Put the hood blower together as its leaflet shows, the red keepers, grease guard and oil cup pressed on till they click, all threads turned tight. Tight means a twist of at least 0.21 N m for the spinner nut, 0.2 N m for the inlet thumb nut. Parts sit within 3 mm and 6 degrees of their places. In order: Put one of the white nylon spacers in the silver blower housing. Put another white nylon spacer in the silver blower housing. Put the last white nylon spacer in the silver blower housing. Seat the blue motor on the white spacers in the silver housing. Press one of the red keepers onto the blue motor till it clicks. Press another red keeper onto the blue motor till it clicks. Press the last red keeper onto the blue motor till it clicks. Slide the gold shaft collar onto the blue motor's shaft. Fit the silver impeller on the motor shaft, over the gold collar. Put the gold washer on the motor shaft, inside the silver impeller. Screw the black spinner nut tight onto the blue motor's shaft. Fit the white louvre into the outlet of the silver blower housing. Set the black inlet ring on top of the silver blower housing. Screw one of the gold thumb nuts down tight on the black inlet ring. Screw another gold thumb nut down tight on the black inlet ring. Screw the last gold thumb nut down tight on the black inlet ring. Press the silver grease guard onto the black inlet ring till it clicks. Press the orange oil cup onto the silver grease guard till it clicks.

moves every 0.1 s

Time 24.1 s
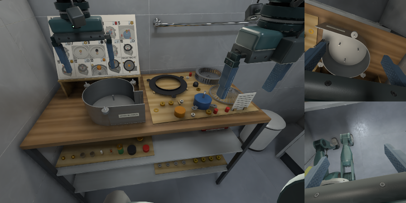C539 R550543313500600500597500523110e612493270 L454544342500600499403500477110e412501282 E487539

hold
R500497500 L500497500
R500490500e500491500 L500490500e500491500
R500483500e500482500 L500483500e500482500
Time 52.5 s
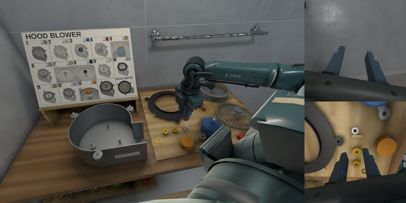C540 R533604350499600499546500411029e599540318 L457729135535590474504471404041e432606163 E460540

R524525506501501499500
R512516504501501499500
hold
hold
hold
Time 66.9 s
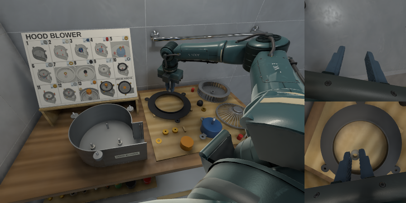C540 R522601396511598517583500444016e572532339 L457729135535590474504471404041e433606163 E460540

R455488474499490500500e484492506
R455488474500490500500e481493507
R455489473500491500500e478491507
R454489473500491501500
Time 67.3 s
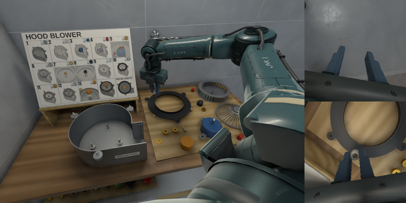C540 R500595383509598518591500458016e563528342 L457729135535590474504471404041e433606163 E460540

R454490473499490500500
R454492473499490500500
R454493473500490500500
R455494473500490501500
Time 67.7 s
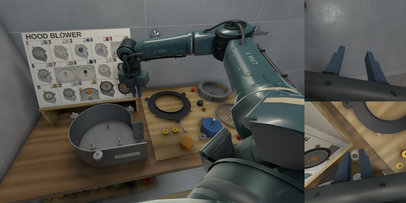C540 R479591371506598519596500472016e550525345 L457729135535590474504471404041e433606163 E460540

R454496472500490501500
R454498473500491500500e461493500
R454504473499491500500
R456510474499491500500
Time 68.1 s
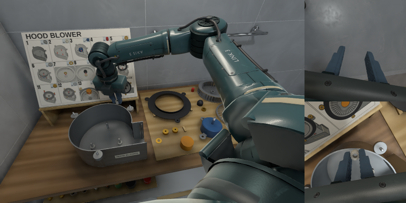C540 R460592359503598519599499486016e534523345 L457729135535590474504471404041e432606163 E460540

R462523477500492500500
R469533483500493501500
R481536489500496501500
R492532495
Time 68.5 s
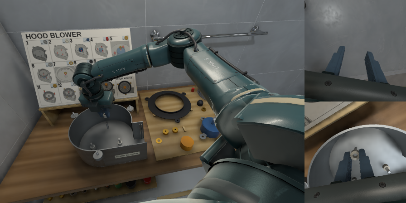C540 R449603353502598519600499494016e520529344 L457729135535590474504471404041e432606163 E460540

R498520499500499501500
R500507500
hold
hold
hold
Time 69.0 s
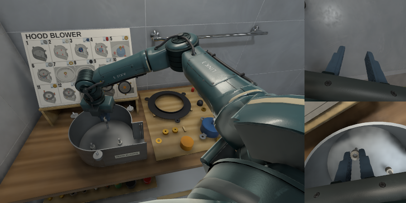C540 R448609353501598519600500495016e519532344 L457729135535590474504471404041e432606163 E460540

hold
R500501500
R500503499
R500505499
R499505499
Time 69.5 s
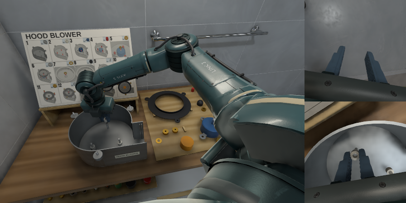C540 R448610352501598519600500495016e519532344 L457729135535590474504471404041e432606163 E460540

R499505499
R500505499
R500506499
R500506499
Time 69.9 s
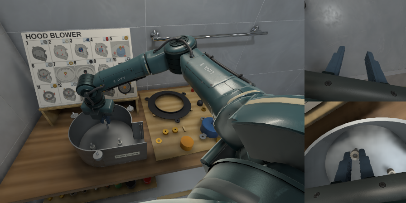C540 R448612352501598519600500495016e518534344 L457729135535590474504471404041e432606163 E460540

R500505500
R500505500
R500505500
R500506500
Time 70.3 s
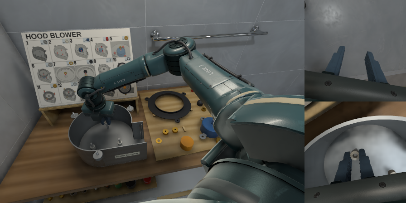C540 R448614352501598519600500495016e518535344 L457729135535590474504471404041e432606163 E460540

R500506500
R500506500
R500505500
R500505500
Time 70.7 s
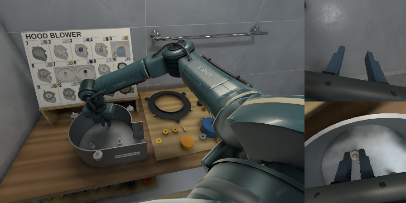C540 R448617352501598519600500495016e517536344 L457729135535590474504471404041e432606163 E460540

R500505500
R500505500
R500506500
R500506500
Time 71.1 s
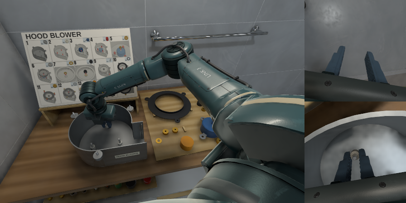C540 R448619352501598519600500495016e517537343 L457729135535590474504471404041e432606163 E460540

R500505500
R500505500
R500505500
R500505501
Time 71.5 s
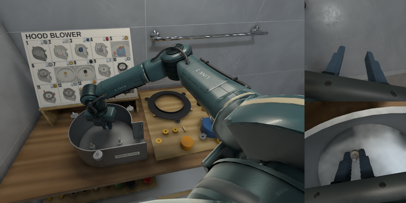C540 R448621352501598519600500495016e517539343 L457729135535590474504471404041e432606163 E460540

R500504501
hold
hold
R500501500500500500510
R500500500
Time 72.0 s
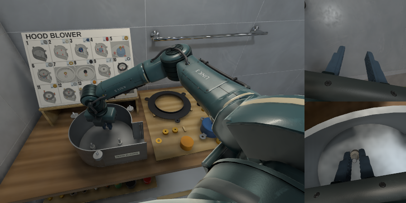C540 R448622352501598519600500495019e516539343 L457729135535590474504471404041e432606163 E460540

R500499500
hold
hold
hold
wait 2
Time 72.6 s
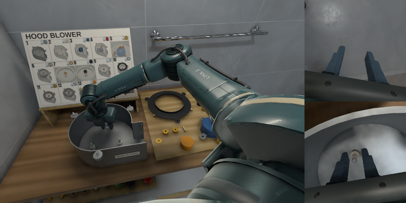C540 R448622352501598519600500495026e517539343 L457729135535590474504471404041e432606163 E460540

R501485500
R503468500
R507456500e512472502
R514452500499499499508e519470502
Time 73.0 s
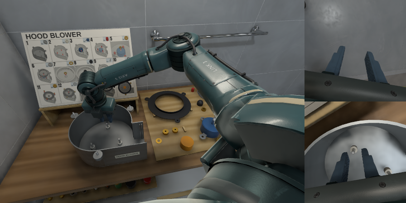C540 R450607352501598520600500495026e520532344 L457729135535590474504471404041e432606163 E460540

R526455500499498499500e533477504
R537462499498497500515e544483504
R545473499498497500500e549488502
R551483499497497499515e553494499
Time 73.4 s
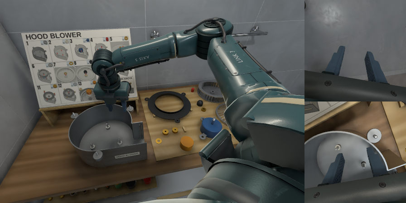C540 R467593351500599517600500499049e537524345 L457729135535590474504471404041e433606163 E460540

R555491499497496499500e557501496
R556497499497496500516e558503491
R556500499497496500500e557507487
R556501498497496499515
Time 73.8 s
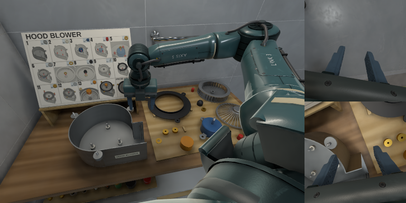C540 R491591350498599512600501505074e563525342 L457729135535590474504471404041e433606163 E460540

R556503499497497499500
R556505499497497499515
R556505499498496499500
R556504499498496499511
